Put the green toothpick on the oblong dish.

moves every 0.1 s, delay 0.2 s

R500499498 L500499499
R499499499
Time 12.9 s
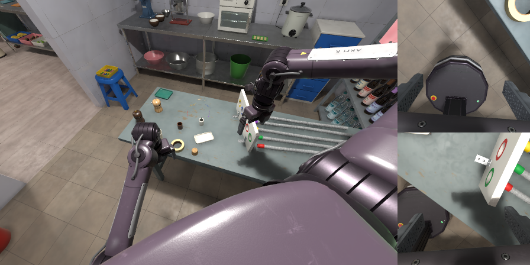C553 R557632351500600500588500547110e606531305 L461653318500600500588500547110e451624232

R498500501501499501500
R495502504502499503500
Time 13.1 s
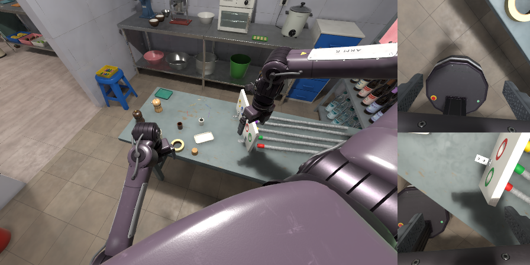C553 R557632351500600500588500547110e606531305 L461653318500600500588500547110e451624232

R492504507504498506500
R489505511506497508500
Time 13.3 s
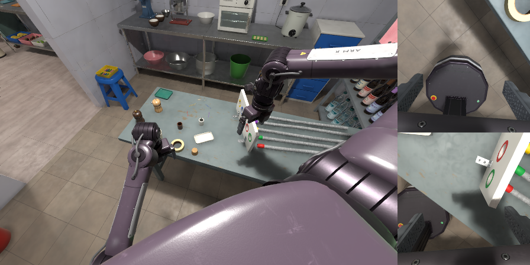C553 R557632352499600500588501548110e606531305 L461653318500600500588500547110e451624232

R485506514507496509500e508520497
R483507518508496511500e509525496
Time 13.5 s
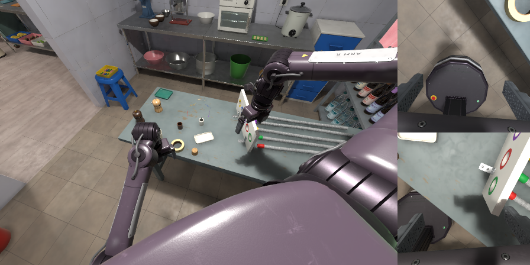C553 R555634355493600504587504550110e608533305 L461653318500600500588500547110e451624232

R481507522510496512500e509528495
R479506525512496512500e508531495
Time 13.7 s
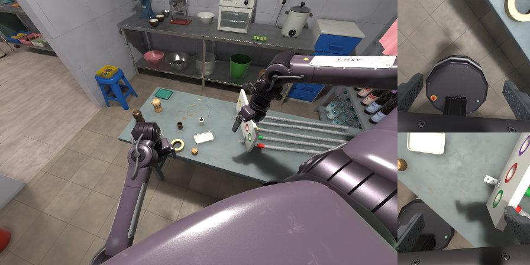C553 R551635358486599509585508553110e609538304 L461653318500600500588500547110e451624232

R479506527514497513500e508537493
R479506529516499513500e507539489
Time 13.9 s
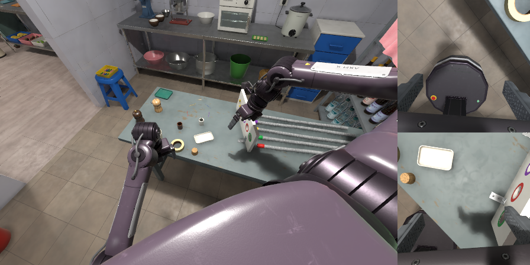C553 R546637364476596516582511556110e611544302 L461653318500600500588500547110e451624232

R479505531517500512500e503541491
R480504532517501511500e500546490
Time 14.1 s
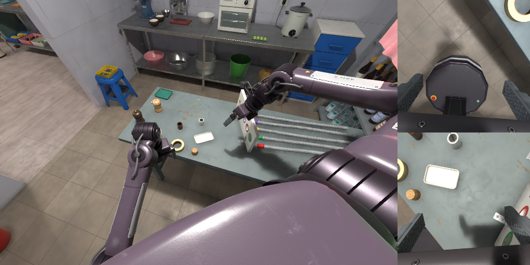C553 R542639371466591525580513559110e613552301 L461653318500600500588500547110e451624232

R482503532518503510500e496550488
R485505531518505509500e492550487
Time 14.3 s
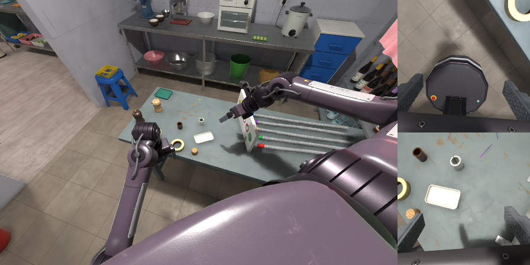C553 R537640378458583536578513561110e614560299 L461653318500600500588500547110e451624232

R486506529517506507500e487550488
R488508527515508505500e482550489
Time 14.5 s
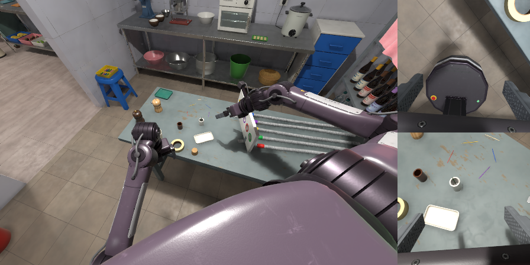C553 R533641385453575547579511560110e614571296 L461653318500600500588500547110e451624232

R489511523513510504500e478548489
R489513519511511502500e474546489
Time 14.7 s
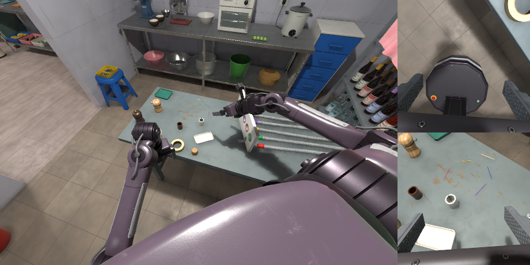C553 R530643392452566558582508557110e611582294 L461653318500600500588500547110e451624232

R489515514508511501500e470543489
R488518510506511500500e467539489
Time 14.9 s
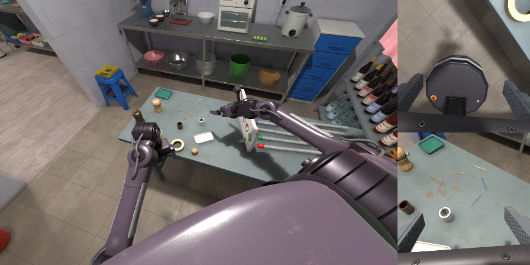C553 R528646397456559567586506551110e607592291 L461653318500600500588500547110e451624232

R486520505504510499500e465535490
R484521500501509499500e465531491
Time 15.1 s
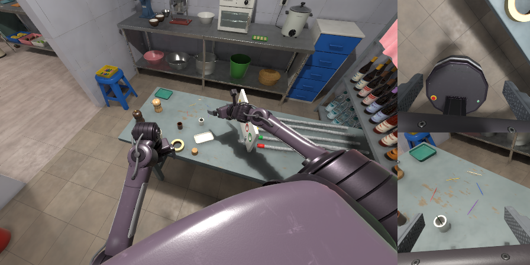C553 R526650400461555574590504544110e601602288 L461653318500600500588500547110e451624232

R483520497499509498500e465527492
R482520495498508498500e465523493
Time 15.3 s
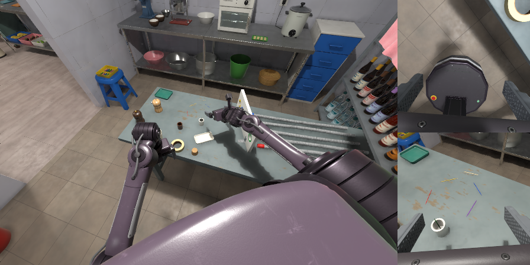C553 R523655401467554577593502538110e593609286 L461653318500600500588500547110e451624232

R480519492497506498500e467519493
R480517490496505498500e469515494
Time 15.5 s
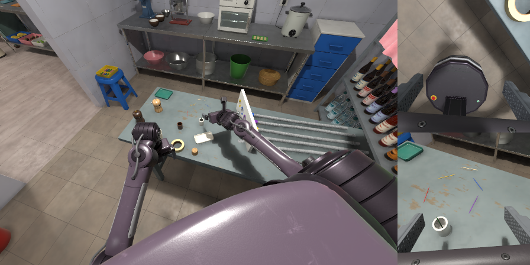C553 R519660401473556579595501532110e586615284 L461653318500600500588500547110e451624232

R482514489496504498500e472512495
R483512489496503499500e476509496
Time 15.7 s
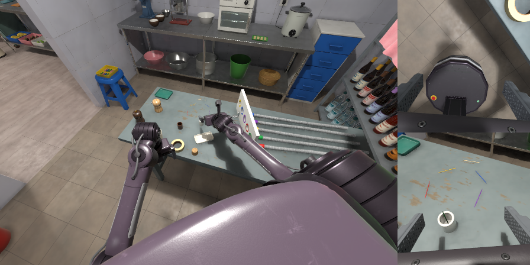C553 R515664399477558578596501528110e579620282 L461653318500600500588500547110e451624232

R485509491497502499500e480507497
R488507492497501499500e484505499
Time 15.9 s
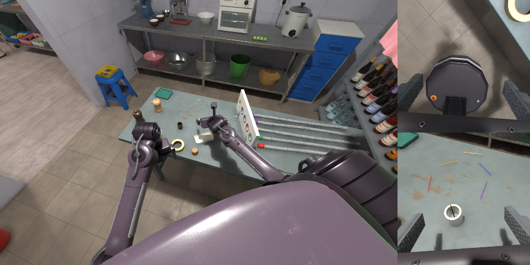C553 R511667397480561577597500525110e573622280 L461653319500600500588500547110e451624232

R492505494498501499500e489503500
R496501496
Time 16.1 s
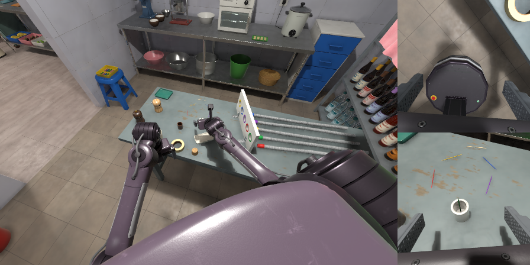C553 R508670395482563575597500524110e569624279 L461653319500600500588500547110e451624232

hold
hold
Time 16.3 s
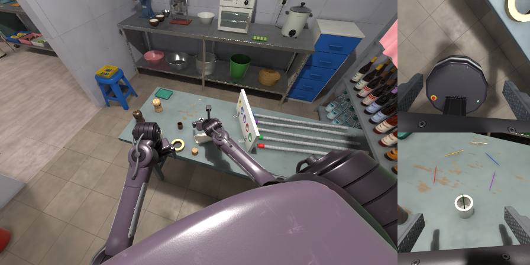C553 R507671394483564575597500523110e567625279 L461653319500600500588500547110e451624232

R500499499
hold
hold
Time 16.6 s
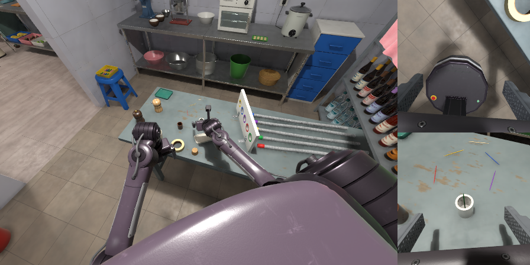C553 R506671394483564575597500523110e566625278 L461653319500600500588500547110e451624232

R499498498
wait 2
R499501503500500500460
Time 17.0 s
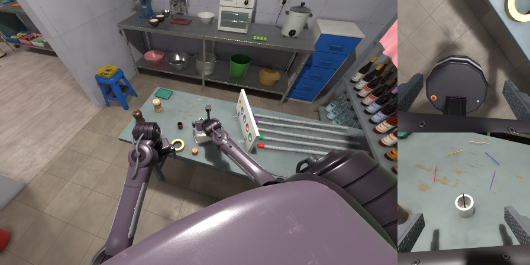C553 R506670394483564575597500523110e566625278 L461653319500600500588500547110e451624232

R498504509500500500460
R496507516500500501460
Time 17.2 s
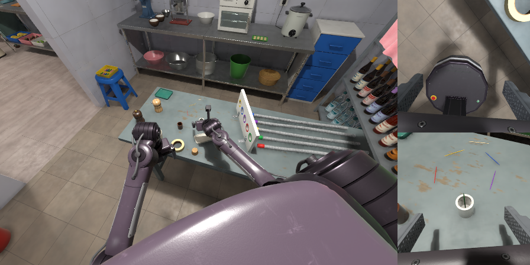C553 R506670394483564575597500523110e566625278 L461653319500600500588500547110e451624232

R496509519
R497507517
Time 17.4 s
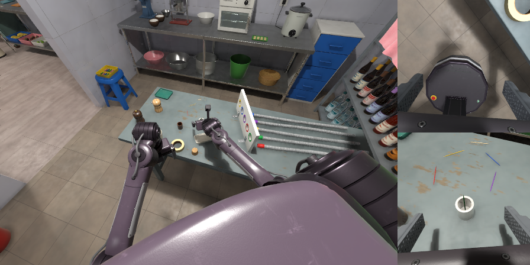C553 R506671396483564575597500523110e565624280 L461653319500600500588500547110e451624233

R498505511500500500460
R499502504500500500460
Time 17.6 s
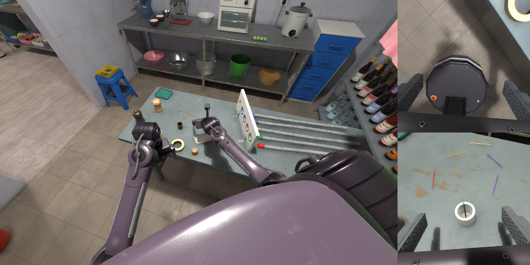C553 R505674401482564575597501523096e562624284 L461653319500600500588500547110e451624232

R500499500500500500460
hold
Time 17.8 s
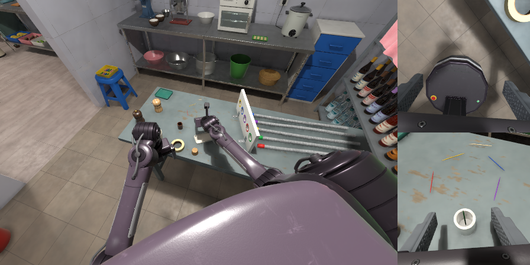C553 R505675404482564574597501523067e560623286 L461653318500600500588500547110e451624232

R500498499500500500462
hold
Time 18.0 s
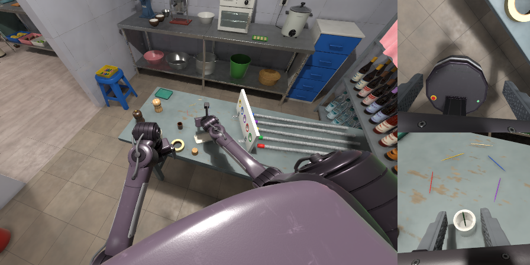C553 R504676404482564574597501523038e560623286 L461653318500600500588500547110e451624232

hold
R499499498
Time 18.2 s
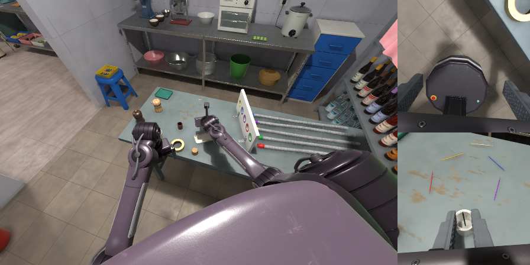C553 R504675404482565574597501523013e560623286 L461653318500600500588500547110e451624232

hold
hold
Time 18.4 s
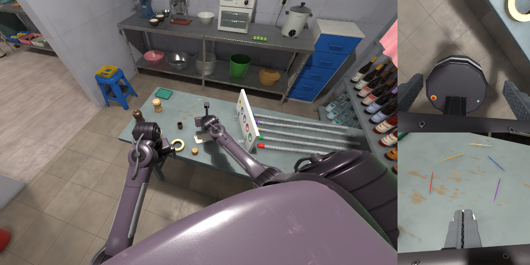C553 R505675404482565574597501523001e560623286 L461653318500600500588500547110e451624232

hold
R500493499500503500500
R500486499500506500500
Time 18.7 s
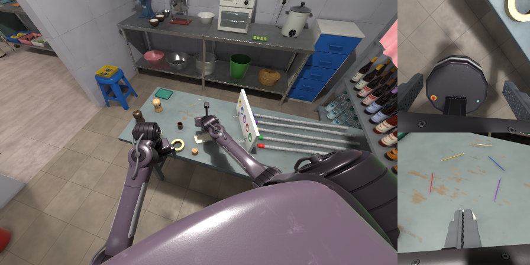C553 R504675404482565574597501523001e560623286 L461653319500600500588500547110e451624232

R499478498500510500500
R499473497499513500500
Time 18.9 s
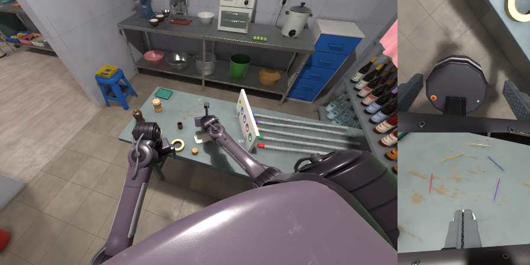C553 R504674404483565575598501521001e559623286 L461653318500600500588500547110e451624232

R500476496497513502500
R501483495493512504500
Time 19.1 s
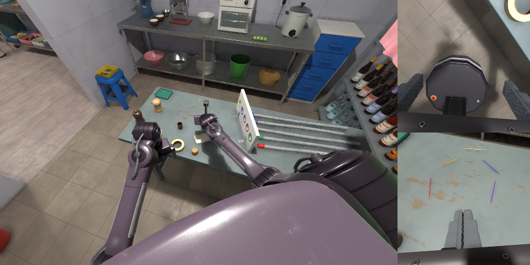C553 R504670404489565575599501514001e558624286 L461653318500600500588500547110e451624232

R502492492490510505500
R502498490488509507500
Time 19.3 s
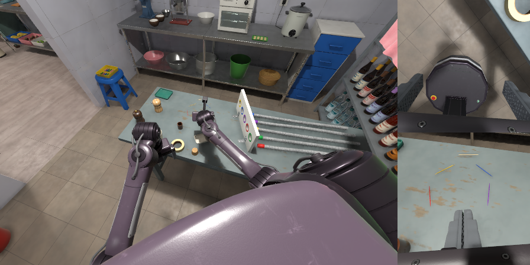C553 R505665404495566575600503504001e557623287 L461653319500600500588500547110e451624232

R502500489487509508500
R502500489486509508500
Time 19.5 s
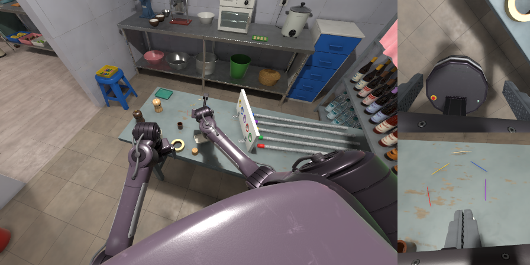C553 R505663402498572570600506496001e554623287 L461653319500600500588500547110e451624232

R502501490486509508500
R502501490487509508500
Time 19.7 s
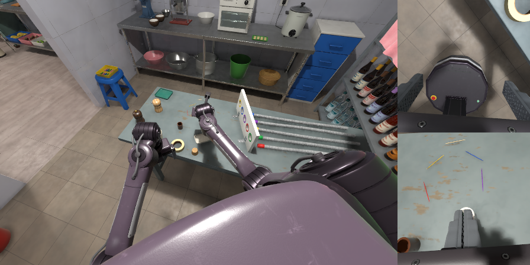C553 R506663400498578562599512488001e550624287 L461653318500600500588500547110e451624232

R502500489487508508500
R502501489486508508500
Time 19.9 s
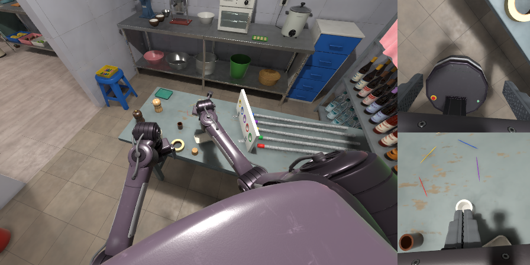C553 R506664398497585553597516480001e546624287 L461653319500600500588500547110e451624232

R502501489486509508500
R502501489487509507500
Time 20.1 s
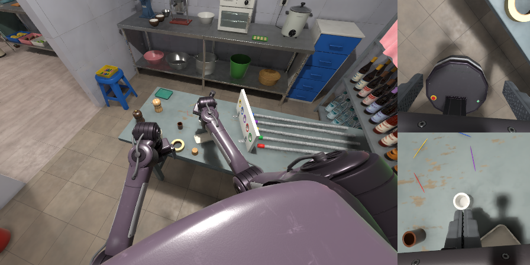C553 R507664396495589545594519472001e543623287 L461653318500600500588500547110e451624232

R502500489487509507500
R502501489487508508500
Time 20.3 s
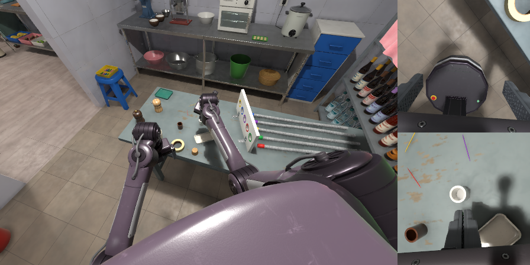C553 R507665394492593535590522463001e539622289 L461653318500600500588500547110e451624232

R503501489487508508500
R502501489486509508500
